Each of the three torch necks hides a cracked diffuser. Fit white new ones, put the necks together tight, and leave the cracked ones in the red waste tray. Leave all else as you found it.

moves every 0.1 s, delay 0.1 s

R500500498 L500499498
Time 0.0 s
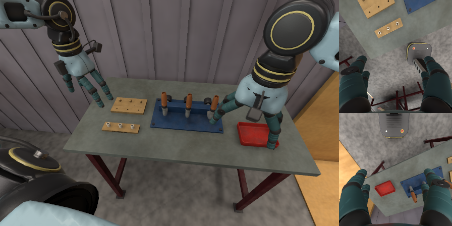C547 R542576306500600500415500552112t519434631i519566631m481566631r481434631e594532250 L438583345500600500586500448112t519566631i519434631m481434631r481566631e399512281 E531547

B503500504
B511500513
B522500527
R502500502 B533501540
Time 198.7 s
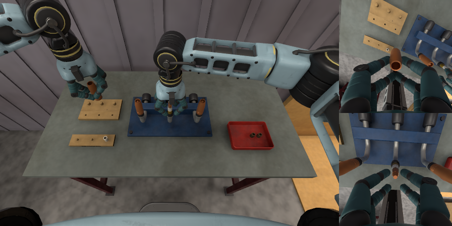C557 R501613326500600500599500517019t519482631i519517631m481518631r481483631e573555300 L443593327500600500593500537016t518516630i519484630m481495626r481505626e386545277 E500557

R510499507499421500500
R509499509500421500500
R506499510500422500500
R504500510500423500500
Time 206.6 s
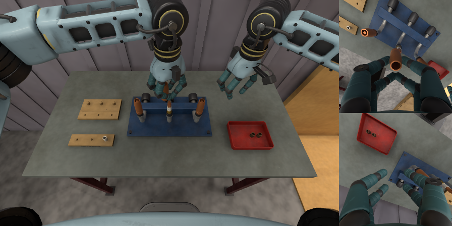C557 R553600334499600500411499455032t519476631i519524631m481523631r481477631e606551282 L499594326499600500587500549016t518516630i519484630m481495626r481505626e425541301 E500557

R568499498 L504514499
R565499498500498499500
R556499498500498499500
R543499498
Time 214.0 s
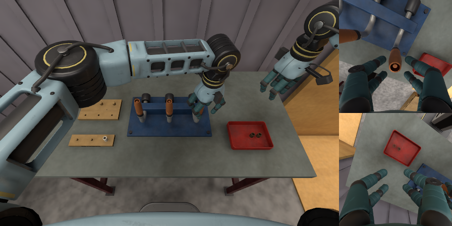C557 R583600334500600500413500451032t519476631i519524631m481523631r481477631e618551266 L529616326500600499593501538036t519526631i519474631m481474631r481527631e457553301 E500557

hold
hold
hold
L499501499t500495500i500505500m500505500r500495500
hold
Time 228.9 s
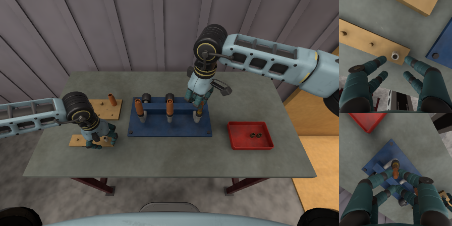C557 R524614333500600500442500419005t519490629i519511630m481505628r481496628e590557294 L437647312500600500593500537035t519525631i519475631m481476631r481525631e381561269 E500557

R499498487500423501500i500459466
R501498487500423500500
R504498487500422500500e507493497
R506498488500422500500
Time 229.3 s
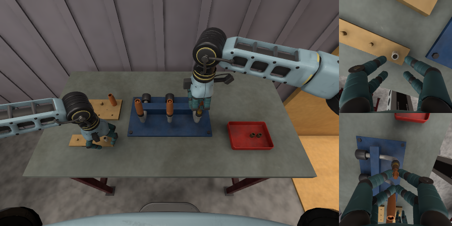C557 R523614329500600500521500402005t518490629i519511630m481505628r481496628e590557294 L437647312500600500593500537035t519525631i519475631m481476631r481525631e381561269 E500557

R509498489500422500500
R511498491500423500500
R512498493500423500500
R513498496500423500500
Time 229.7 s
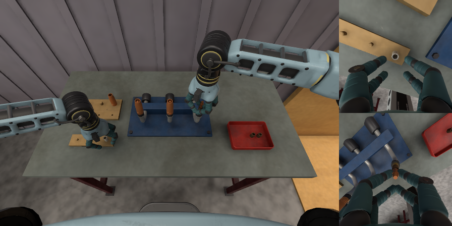C557 R525614326500600500587500451005t518490629i519511630m481505628r481496628e593555292 L437647312500600500593500537035t519525631i519475631m481476631r481525631e381561269 E500557

R513498498500422500500
R513498501500422500500
R513498503500422500500
R511498506500422500500
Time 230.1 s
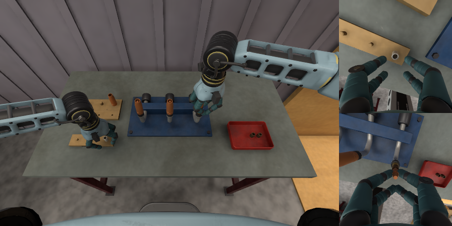C557 R529614326500600500594500533005t518490629i519510630m481505628r481496628e596555290 L437647312500600500593500537035t519525631i519475631m481476631r481525631e381561269 E500557

R510498508500423500500e502495499
R508498509500423501500e502495499
R506498511500423501500e499495501
R503498511500422501500
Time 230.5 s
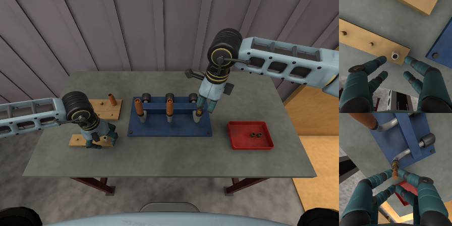C557 R532613329500600500538500592005t518489629i519510630m481505628r481496628e597554290 L437646312500600500593500537035t519525631i519475631m481476631r481525631e381561269 E500557

R500498511500422500500
R498498511501425500500
R496498509500430500500
R496498507500444501500
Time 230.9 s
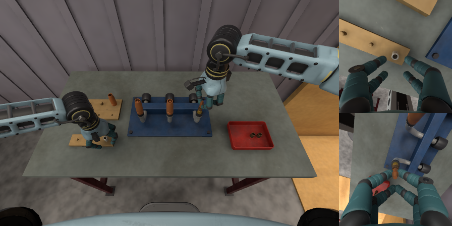C557 R531613332500600500457500590005t518489629i519510630m481505628r481496628e596553291 L437646312500600500593500537035t519525631i519475631m481476631r481525631e381561269 E500557

R498498504500464501500
hold
hold
hold
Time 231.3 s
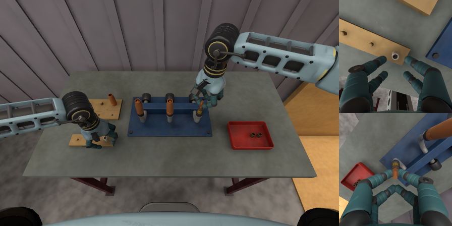C557 R530613334500600500425500566005t518489629i519510630m481505628r481496628e595553292 L437646312500600500593500537035t519525631i519475631m481476631r481525631e381561269 E500557

Rt501527483i499459467
Ri499459467
R501498499500501500500t500515493i499476487m500481488r500519488
R501498499500502500500t499500500i500500499m500499500r500499500
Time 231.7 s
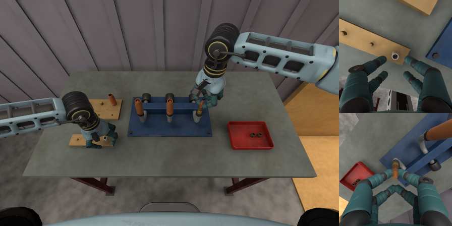C557 R530613334500600500425500566005t519489629i519510630m481505628r481495628e594553292 L437646312500600500593500537035t519525631i519475631m481476631r481525631e381561269 E500557

R502498498500510500500t499498500i500502500m500502500r500498500
R503499496500523500500t500496500i500504500m500504500r500496500
R505499494500540500500
R505500490500556500500
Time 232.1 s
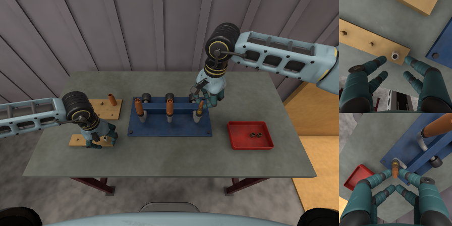C557 R531613334500600500434500575012t518486630i519514631m481508628r481492628e595553291 L437647312500600500593500537035t519525631i519475631m481476631r481525631e381561269 E500557

R504500488500568500500i500502500m500504501r500496501e506500496
R503500487500574500500t500499501i500502500m500506502r500494502e506499496
R501500487500576500500t500498501m500507503r500493503
R498500487500577500500i500502500m500506502
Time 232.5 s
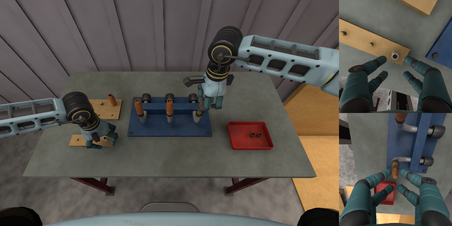C557 R532614331500600500500500600016t518484630i519516631m481512629r481488629e597554290 L437647312500600500593500537035t519525631i519475631m481476631r481525631e381562269 E500557

R496500487500577500500r500496501
R493499489500577500500t500499500
R491499490500577500500r500498500
R490499493500577500500
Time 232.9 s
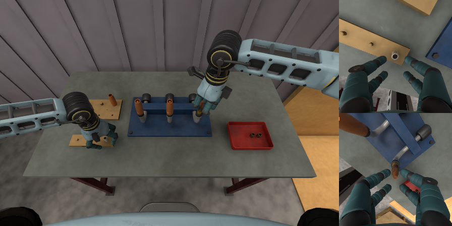C557 R530614327500600500574500567019t518483631i519517631m481517631r481483631e597554290 L437647312500600500593500537035t519525631i519475631m481476631r481525631e381562269 E500557

R489500495500577500500e493499505
R489500498500577500500m500501500e491499506
R489499500500577500500
R489499502500578500500
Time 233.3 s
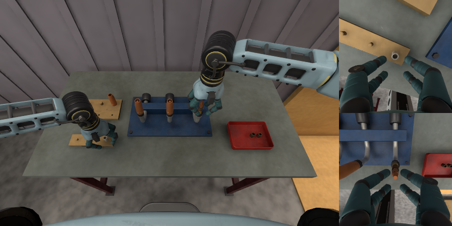C557 R527613326500600500599500490019t518482631i519518631m481517631r481482631e595554291 L437646312500600500593500537035t519525631i519475631m481476631r481525631e381561269 E500557

R490499504500577500500
R491500507500577500500
R493500509500577500500
R495500510501577500500
